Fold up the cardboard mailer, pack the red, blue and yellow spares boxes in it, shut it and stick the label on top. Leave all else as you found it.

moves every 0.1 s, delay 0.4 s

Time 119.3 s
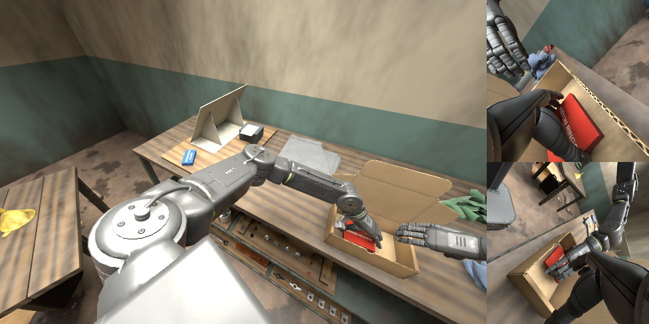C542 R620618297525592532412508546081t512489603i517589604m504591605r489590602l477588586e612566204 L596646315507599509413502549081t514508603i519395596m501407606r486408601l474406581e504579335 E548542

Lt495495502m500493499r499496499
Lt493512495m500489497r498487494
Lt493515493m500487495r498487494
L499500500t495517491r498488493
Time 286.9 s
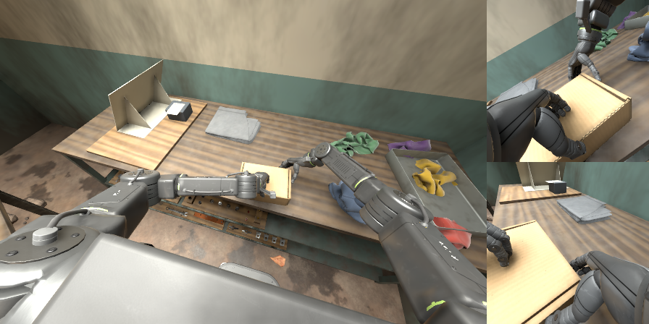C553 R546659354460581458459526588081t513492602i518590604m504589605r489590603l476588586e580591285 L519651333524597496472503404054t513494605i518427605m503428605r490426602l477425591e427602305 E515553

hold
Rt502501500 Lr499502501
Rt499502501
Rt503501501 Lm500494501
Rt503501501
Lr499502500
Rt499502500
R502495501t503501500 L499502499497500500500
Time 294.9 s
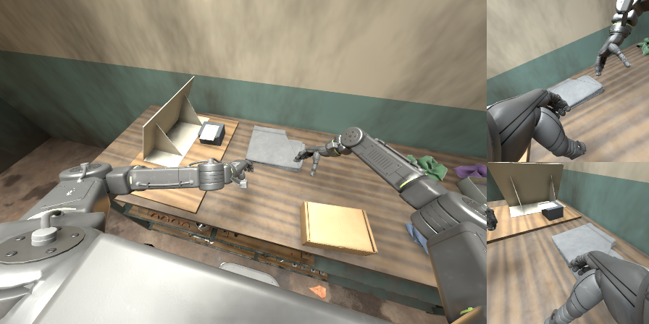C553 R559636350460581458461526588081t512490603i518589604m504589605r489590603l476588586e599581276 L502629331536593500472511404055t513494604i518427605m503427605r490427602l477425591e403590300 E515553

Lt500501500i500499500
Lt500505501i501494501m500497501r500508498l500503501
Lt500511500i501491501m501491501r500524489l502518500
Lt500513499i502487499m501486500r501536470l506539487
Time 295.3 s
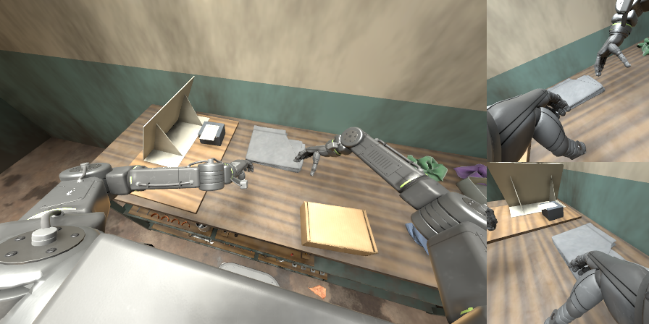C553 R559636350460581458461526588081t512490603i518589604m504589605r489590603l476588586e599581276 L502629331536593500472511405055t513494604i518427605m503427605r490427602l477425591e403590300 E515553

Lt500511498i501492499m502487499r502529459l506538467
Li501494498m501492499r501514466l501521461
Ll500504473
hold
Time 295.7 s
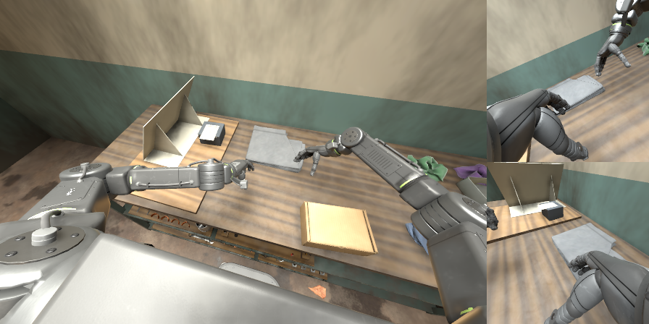C553 R559636350460581458461526588081t512490603i518589604m504589605r489590603l476588586e599581276 L502629331537593500472511405070t513502605i519419606m504421606r490445596l479437593e403590300 E515553

Ll501500497
L492500508503499501500t500491501i500504500m500506500l501500498
L478502524509497502500t500489501i500509500m500511500
L465504539514495503500t500487501i500509500m500512500
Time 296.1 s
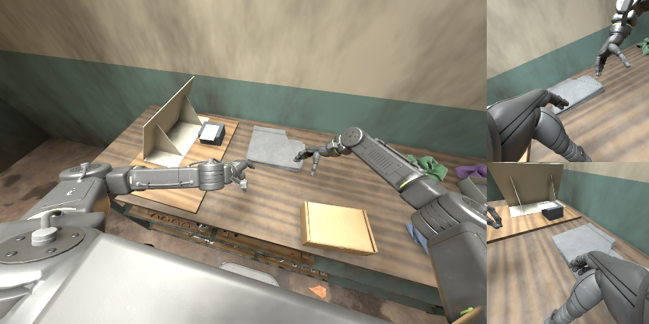C553 R559636350460581458461526588081t512490603i518589604m504589605r489590603l476588586e599581276 L502629331536593500472511405081t513510603i520414605m505410605r491466556l481467552e403590300 E515553

L458506546517494503500t500488500m500512500
L456506548519494503500t500488500i501507499m500512500
L456506549519494503500t500488500i501509499m500512500e485492489
L456506549519494504500t500488500i500509500m500512500
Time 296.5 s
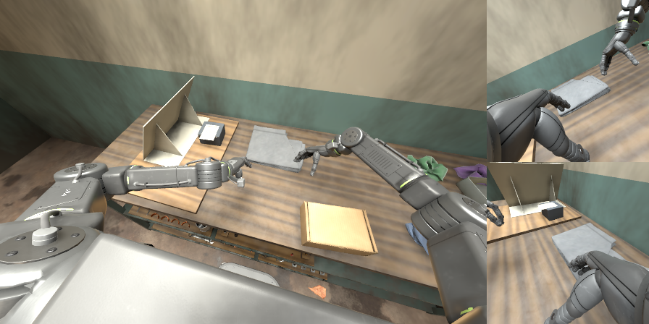C553 R559636350460581458461526588081t512490603i518589604m504589605r489590603l476588586e599581276 L497629336535593506474516405069t513501604i519422607m505418605r491467556l482467550e401589299 E515553

L456506549519494504500i500511500m500507500
L456507549519493504500t500497500i500505500m500505500
L456507549519493504500t500498500i500506500m500503500
L457507549519493504500t500494499i499503499m500504499r501500499
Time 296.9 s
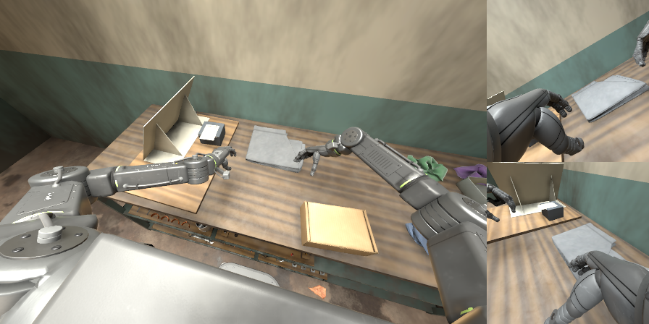C553 R559636350460581458461526588081t512490603i518589604m504589605r489590603l476588586e600581276 L483631353531591528480535408042t513487605i520432605m505433605r491467556l482467550e395586294 E515553

L457507549520494504500t500499500i500502500m500501500r501500500e507514497
L457507550520494503500e511516500
L457507550519494503500
L464506540515494503500t500501500
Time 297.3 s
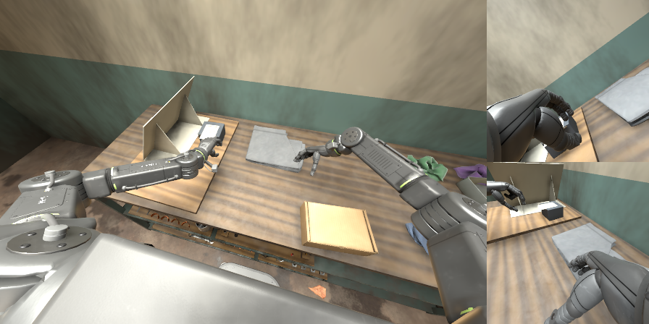C553 R559636350460581458461526588081t512490603i518589604m504589605r489590603l476588586e600581276 L467634371523584549484553417029t513481605i520440606m505440605r491467556l482467550e392586291 E515553

L478504523509496502500
hold
L498500501
hold
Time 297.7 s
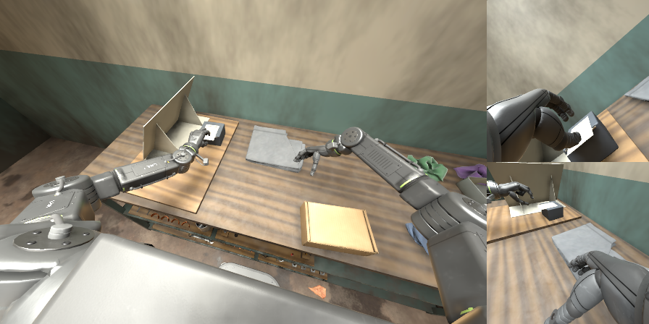C553 R559636350460581458461526588081t512490603i518589604m504589605r489590603l476588586e600581276 L452636389517572568487569429027t513480605i520441605m505441605r492467555l482467550e395590291 E515553

hold
hold
L502510506500499500500
L503520512
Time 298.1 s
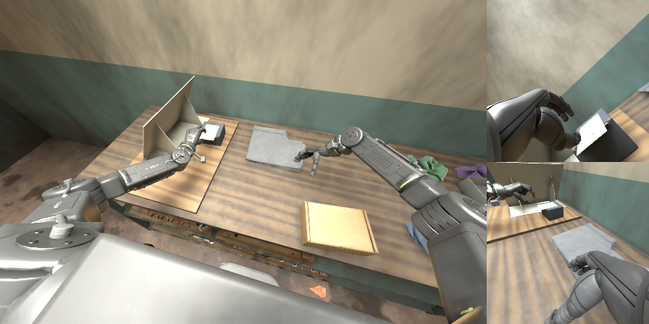C553 R559636349460581458461526588081t512490603i518589604m504589605r489590603l476588586e600581275 L448636394514568572487573433027t513480604i520441605m505441605r492467555l482467550e398593291 E515553

L503527516500499500500
L503528514
L502523511500499500500
L502516508
L502508509
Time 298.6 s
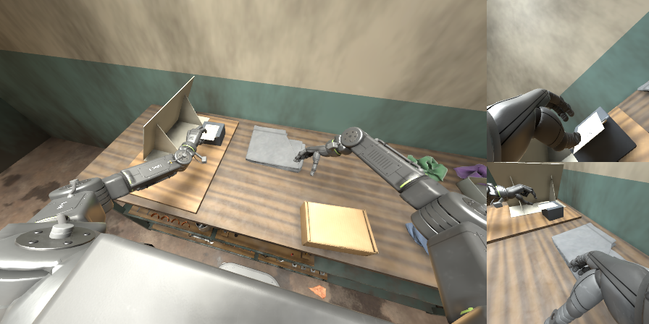C553 R559636350460581458461526588081t512490603i518589604m504589605r489590603l476588586e600581276 L449639396513568572488573433027t513480604i520441605m505441605r492467555l482467550e401596292 E515553

L502504510
hold
L501499504
L500496501
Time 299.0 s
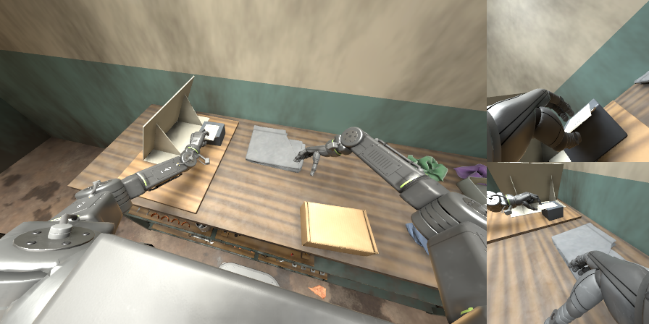C553 R559636349460581458461526588081t512490603i518589604m504589605r489590603l476588586e600581275 L449648400513568572489573433027t513480604i520441605m505441605r492467555l482467550e408601294 E515553

L500494500
L500494499
hold
hold
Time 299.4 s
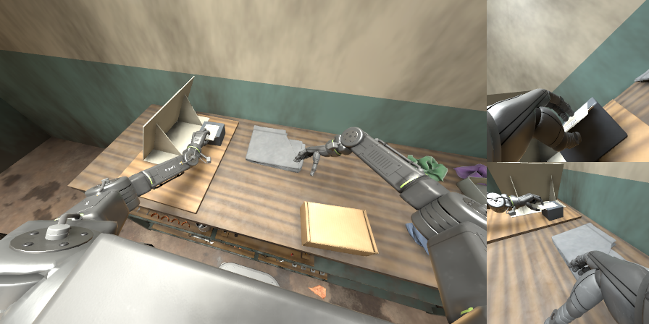C553 R559636349460581458461526588081t512490603i518589604m504589605r489590603l476588586e599581275 L450649403513568572489573433027t513480604i520441605m505441605r492467555l482467550e412601296 E515553

hold
hold
hold
L501498498
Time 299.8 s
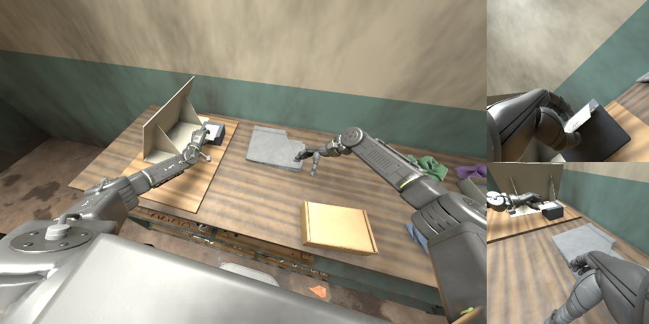C553 R559636349460581458461526588081t512490603i518589604m504589605r489590603l476588586e600581275 L450648404513568572489573433027t513480604i520441605m505441605r492467555l482467550e411601297 E515553

L501497498
hold
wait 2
L500498498t500498500i500503500m500502500
L500497496t500495500i500506500m500505500
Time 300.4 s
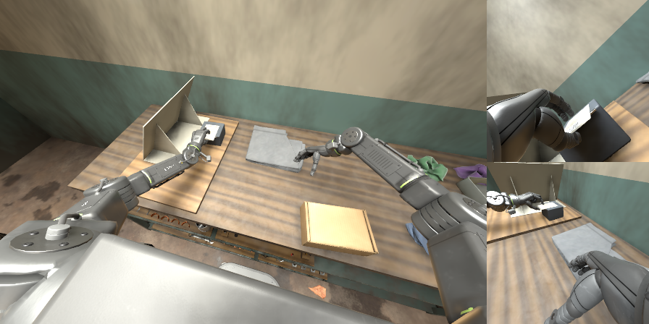C553 R559636349460581458461526588081t512490603i518589604m504589605r489590603l476588586e600581275 L450647403513568572489573433027t513480604i520441605m505441605r492467555l482467550e411601296 E515553

Lm500505500
L499497496t500495500i500506500m500505500
L500496496t500496500i500506500m500505500
L500496496t500496500i500506500m500505500
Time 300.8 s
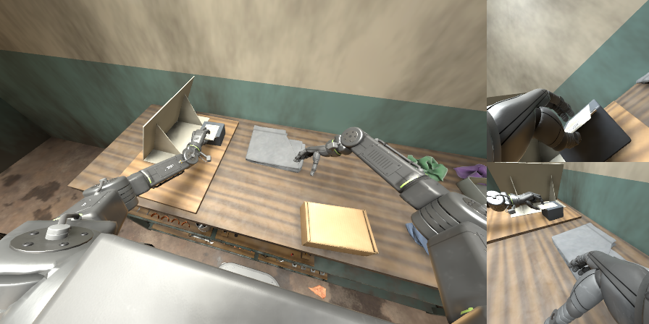C553 R559636349460581458461526588081t512490603i518589604m504589605r489590603l476588586e600581275 L450647403513568572489573433025t513479604i520443606m505442605r492467555l482467550e411601296 E515553

Lt500496500i500506500m500505500
Lt500496500i500506500m500505500
L500498498t500495500i500506500m500505500
Lt500495500m500505500
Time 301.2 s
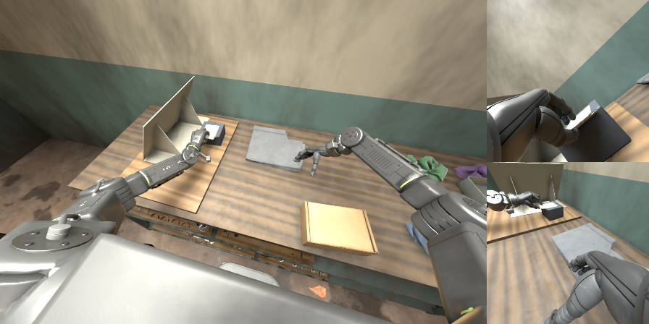C553 R559636349460581458461526588081t512490603i518589604m504589605r489590603l476588586e600581275 L450647402513568572489573433012t513474605i520450606m505448605r492467555l482467550e410600296 E515553

L500493498m500505500
L500489497t500495498i499504498m500501498
L500485496t501491496i498505498m500502497r500500498l500500498
L499482495t501489495i498505498m500503497l501500498
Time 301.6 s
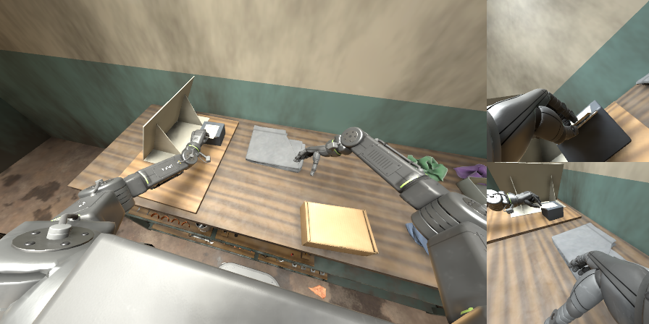C553 R559636349460581458461526588081t512490603i518589604m504589605r489590603l476588586e600581275 L450646402513568572489573433001t513469605i521456606m505455606r492467555l482467550e409600295 E515553

L499476494i499503499r500500497l501500498e487488500
L499470493i500501500l501500498e484484500
L499465491t502490497r500500498l500500498e480480499
L499461489t502491497i499502499r500500498l500500498e479478498
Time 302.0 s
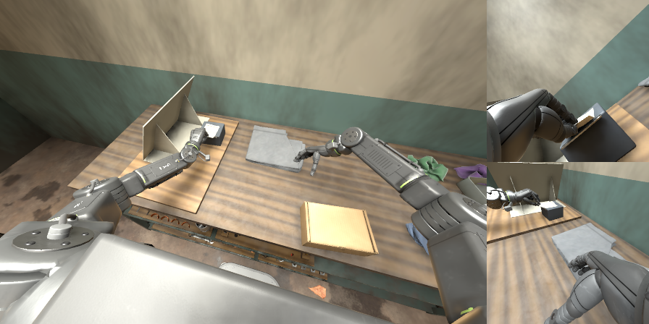C553 R559636349460581458461526588081t512490603i518589604m504589605r489590603l476588586e600581275 L450642401513568572489573433000t512468604i519460605m505456604r492467554l482467549e406599294 E515553

L498459487e479477498
L498461487i499505498r499500498l500500498e481477498
L499472491
L500485495r500500498l500499498
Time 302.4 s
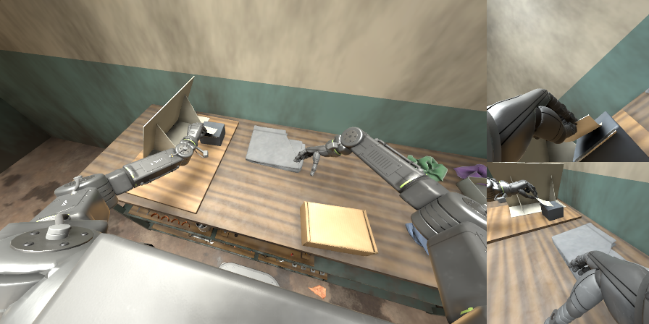C553 R559636349460581458461526588081t512490603i518589604m504589605r489590603l476588586e600581275 L449633399512568572489573433000t512467604i520459605m506456604r492467552l483467546e401594294 E515553

hold
hold
L500499499i498504498r500499499l500499499
hold
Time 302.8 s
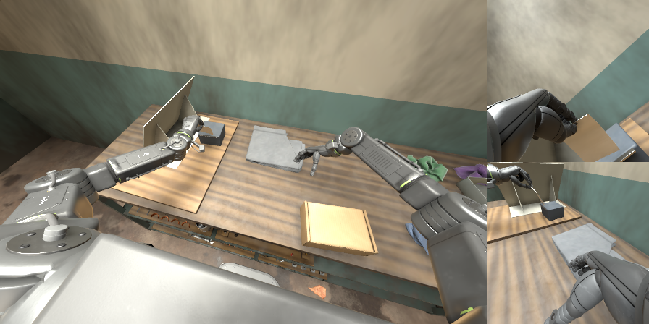C553 R559636350460581458461526588081t512490603i518589604m504589605r489590603l476588586e600581276 L449621396513568572489573433000t513467604i521459605m506456604r492467550l482467545e394587293 E515553

hold
hold
Lm499503499r499499499l500499500
hold
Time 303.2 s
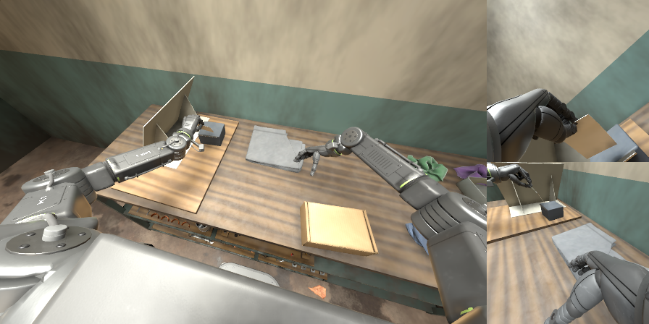C553 R559636349460581458461526588081t512490603i518589604m504589605r489590603l476588586e599581275 L449621396513568572489573433000t513467604i520459605m506456604r492466548l482466543e394586293 E515553

hold
hold
Lr500499500
hold
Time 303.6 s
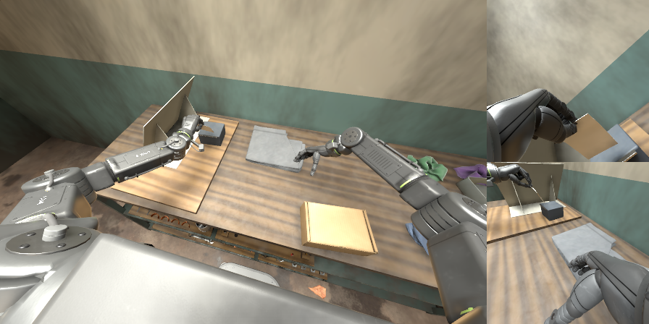C553 R559636349460581458461526588081t512490603i518589604m504589605r489590603l476588586e600581275 L449621396513568572489573433000t513466604i520458605m505456604r492465547l482465543e394586293 E515553

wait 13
B497495503
B491487507
B486479511
B481471515
B476463519
B471457522
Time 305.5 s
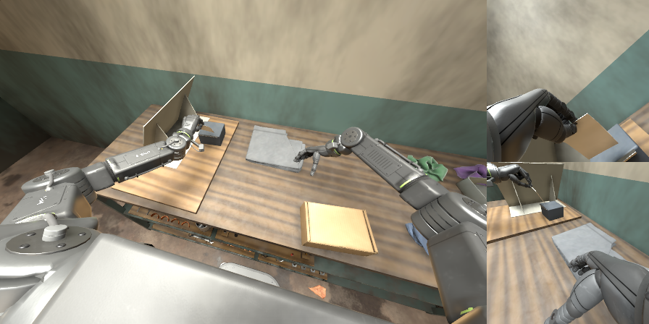C553 R559636349460581458461526588081t512490603i518589604m504589605r489590603l476588586e600581275 L449621395513568572489573432000t513466604i520458605m505456605r491464547l482465543e394586292 E515553

B468452524
B466447527
B465444529
B464443529
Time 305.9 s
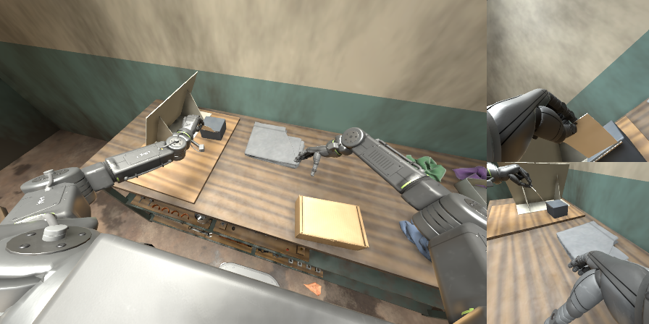C553 R559636349460581458461526588081t512490603i518589604m504589605r489590603l476588586e601581274 L449621395513568572489573433000t513466604i520458605m505456605r491464547l482465543e394586292 E515553

B463443529
B464444529
B465447527
B468450525
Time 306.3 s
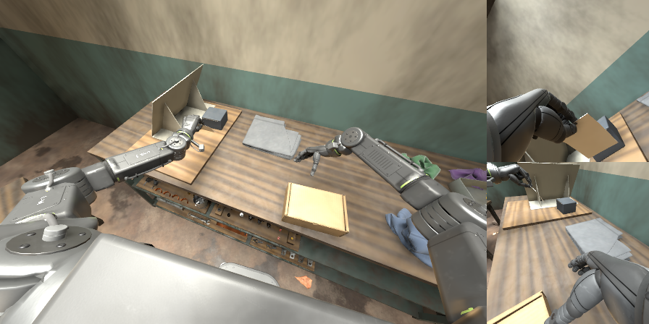C553 R559636349460581458461526588081t512490603i518589604m504589605r489590603l476588586e600581275 L449621395513568572489573433000t513466604i520458605m505456605r491464547l482465543e394586293 E515553

B471455523
B475461520
B479469516
B484476513
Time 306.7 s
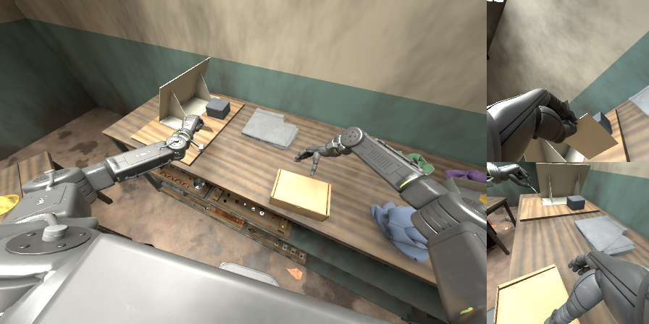C553 R559636350460581458461526588081t512490603i518589604m504589605r489590603l476588586e601581275 L449621396513568572489573433000t513466604i520458605m505456605r491464547l482465543e395586290 E515553

B490484509
B495493504
hold
hold
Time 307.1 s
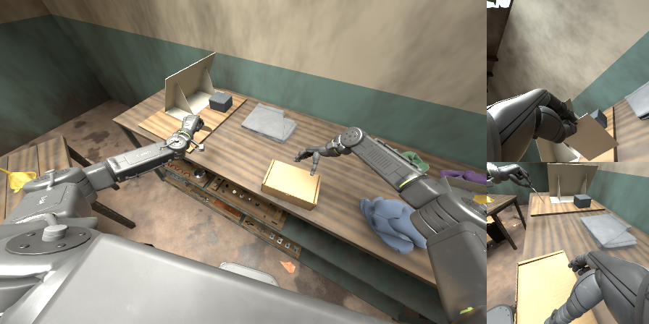C553 R558636350460581458461526588081t512490603i518589604m504589605r489590603l476588586e598581277 L448621396513568572488573433000t513466604i520458605m505456605r491464547l482465543e393586294 E515553

hold
hold
hold
hold
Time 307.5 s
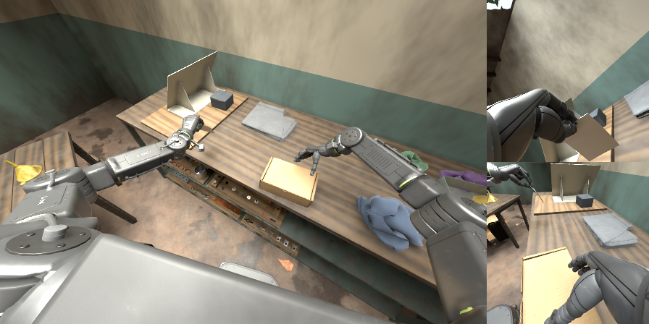C553 R559636350460581458461526588081t512490603i518589604m504589605r489590603l476588586e599581276 L448621396513568572489573433000t513466604i520458605m505456605r491464547l482465543e393586293 E515553

hold
hold
E497501
E479507
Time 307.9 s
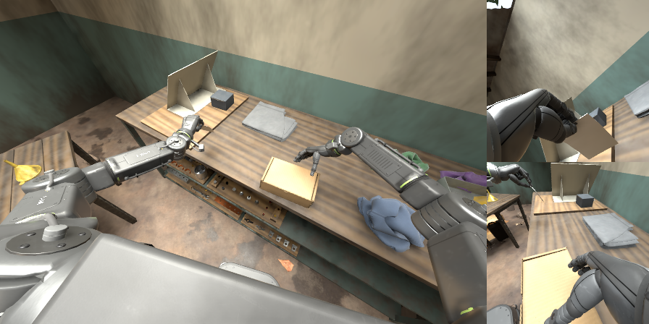C553 R559636349460581458461526588081t512490603i518589604m504589605r489590603l476588586e600581276 L449621396513568572489573433000t513466604i520458605m505456605r491464547l482465543e394586293 E515553

E451516
E425524
E415527
E428522
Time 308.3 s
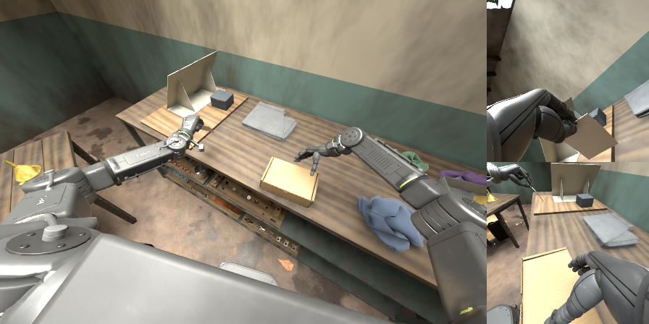C553 R559636350460581458461526588081t512490603i518589604m504589605r489590603l476588586e600581276 L448621395513568572489573433000t513466604i520458605m505456605r491464547l482465543e394586292 E514553

hold
hold
hold
hold
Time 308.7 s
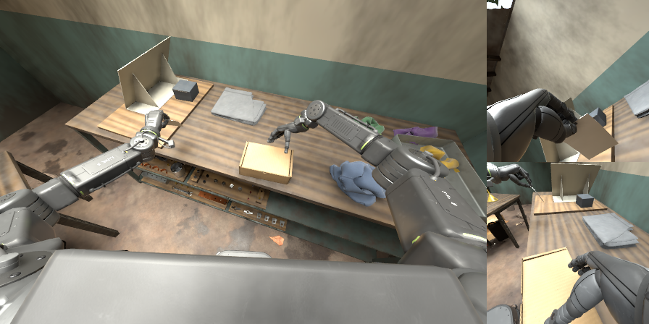C559 R521635364474581448436526572081t512490603i518589604m504589605r489590603l476588586e582580306 L402619374490568572510573432000t513466604i520458605m505456605r491464547l482465543e381584260 E497558

hold
hold
hold
hold
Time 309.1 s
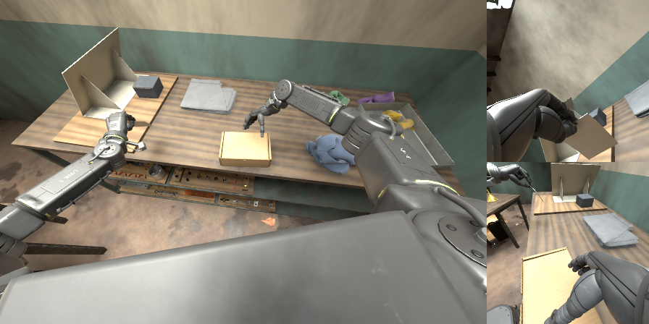C560 R507634366480581445429526565081t512490603i518589604m504589605r489590603l476588586e574579315 L387619364483568571517573434000t513466604i520458605m505456605r491464547l482465543e379584248 E491560

R508498502505503505500 L523499499500501500500
R515497506510507510500 L545499499500502499500
R522497508513509513500 L563500498499503499500
R524497508514510514500 L568499498499503499500e514515517
R524498508514510514500 L569500498499503499500e517516519
R522498508514510515500 L568500499500503498500e520517521
R521498509514510515500 L568500499500504498500e523519522
